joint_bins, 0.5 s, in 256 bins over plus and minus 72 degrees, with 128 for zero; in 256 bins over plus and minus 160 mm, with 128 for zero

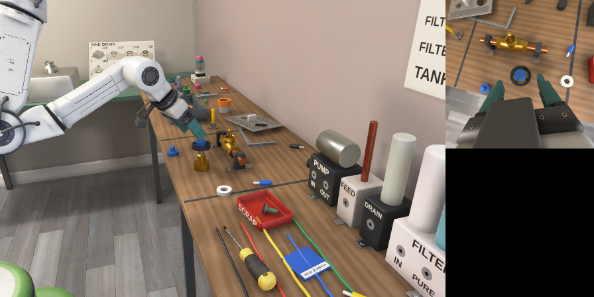R joints -36 -33 30 144 18 -77 -2, 646 -60 129, 55 18 -81, 32 -95 1, 70. Torso joints 563. Camera 408 -967 497, 31 86 -41, 94 -35 -1

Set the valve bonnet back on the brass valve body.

133 124 122 122 128 146 125 191 128
